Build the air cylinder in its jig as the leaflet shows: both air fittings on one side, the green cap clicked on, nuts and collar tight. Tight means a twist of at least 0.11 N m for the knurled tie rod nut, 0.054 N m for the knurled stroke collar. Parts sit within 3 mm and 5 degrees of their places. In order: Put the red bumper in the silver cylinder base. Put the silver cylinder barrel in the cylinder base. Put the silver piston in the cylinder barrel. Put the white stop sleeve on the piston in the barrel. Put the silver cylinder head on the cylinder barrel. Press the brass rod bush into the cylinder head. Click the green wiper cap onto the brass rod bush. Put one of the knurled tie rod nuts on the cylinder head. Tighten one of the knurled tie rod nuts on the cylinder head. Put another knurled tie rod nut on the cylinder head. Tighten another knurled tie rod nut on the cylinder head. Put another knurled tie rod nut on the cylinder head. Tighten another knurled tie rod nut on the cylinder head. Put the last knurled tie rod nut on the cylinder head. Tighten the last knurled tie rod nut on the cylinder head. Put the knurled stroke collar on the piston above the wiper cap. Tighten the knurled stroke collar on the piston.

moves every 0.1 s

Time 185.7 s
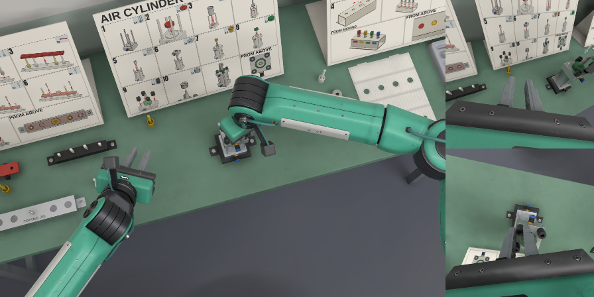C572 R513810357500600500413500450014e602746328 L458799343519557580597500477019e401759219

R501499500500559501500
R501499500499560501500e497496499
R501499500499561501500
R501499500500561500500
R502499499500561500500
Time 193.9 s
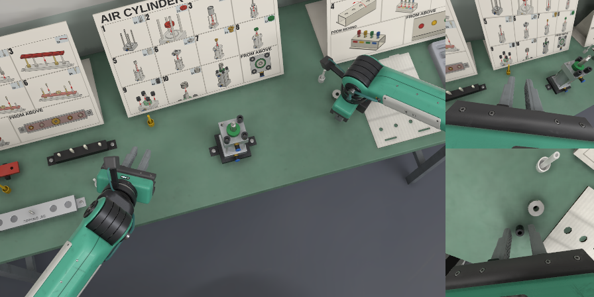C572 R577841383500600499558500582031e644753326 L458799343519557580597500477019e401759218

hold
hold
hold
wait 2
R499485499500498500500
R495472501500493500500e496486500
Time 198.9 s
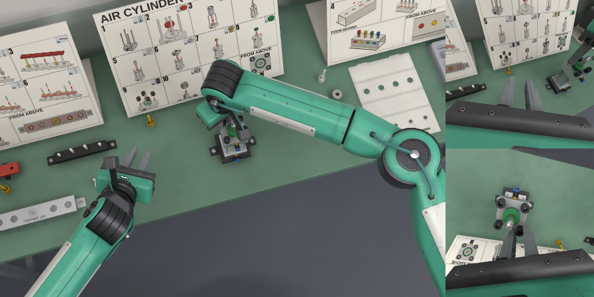C572 R501809365500600500420500440014e585746323 L458799343519557580597500477019e401759219

R501505499
R502505499
hold
hold
R502499498500500500510
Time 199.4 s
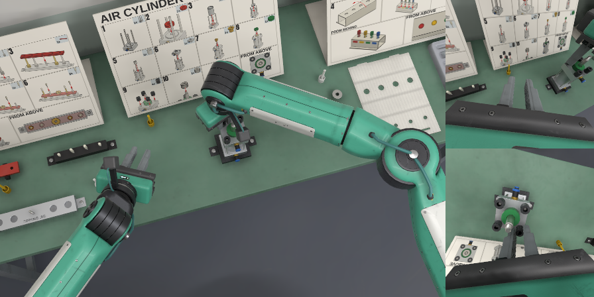C572 R501810365500600500420500440016e585747323 L458799343519557580597500477019e401759219

R502499499500500500505
hold
R501498500
R500498499500500500481
R501498499
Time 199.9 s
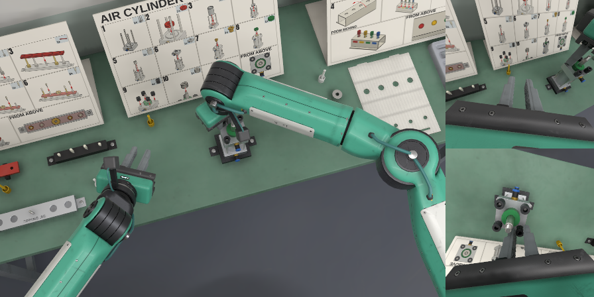C572 R501810365500600500420500440014e585747323 L458799343519557580597500477019e401759219

hold
hold
R501498499500504500500
R501498499500524500500
R501498499500547501500
R502498499500558501500
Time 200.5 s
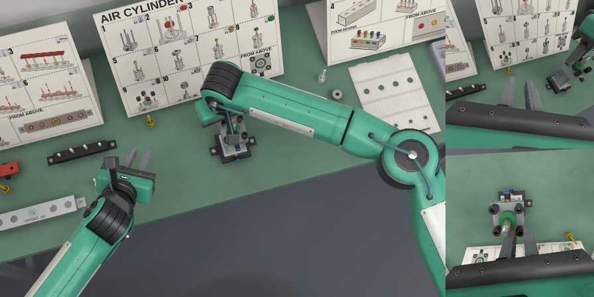C572 R501810365500600500404500471014e585747323 L458799343519557580597500477019e401759219

R502498500500560500500e497495497
R502498500500560500500
R502498499500560500500
R502498499500560500500
R502498499500561500500
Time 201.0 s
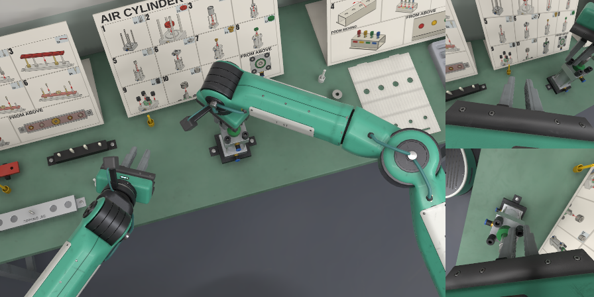C572 R501810365500600500432500573014e585744323 L457799343519557580597500477019e401759218

R502498499499561500500
R502498499499560500500
R502498498500560500500
R502498498500561500500
R502498498499560500500e494495497
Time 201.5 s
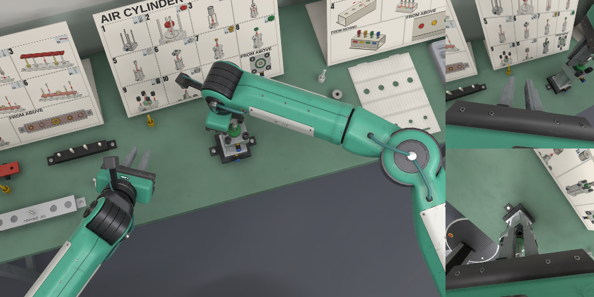C572 R501810365500600500537500593014e584743323 L458799343519557580597500477019e401759219

R502499499499560500500
R502499499499560500500
R502499498500560500500
R502498498500560500500
R502498499499560500500
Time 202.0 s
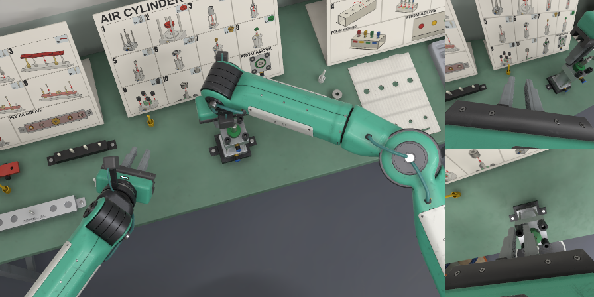C572 R501810365500600501600500508014e583739322 L458799343519557580597500477019e401759219

R502498499499560500500
R501498498499560500500
R501498498500561500500
R501498498500561500500e492494496
R501498498499560501500
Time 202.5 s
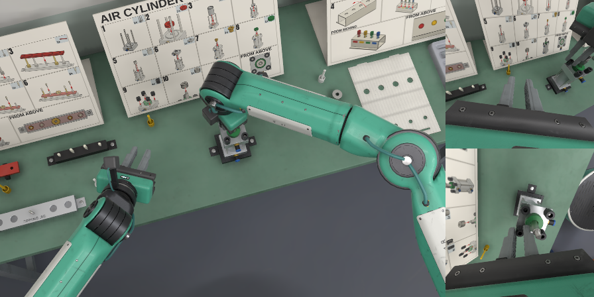C572 R501810365500600500551500414014e582736320 L458799343519557580597500477019e401759219

R501498499499558501500
R501498499500545500500
R501498499500529500500
R501498499500514501500
hold
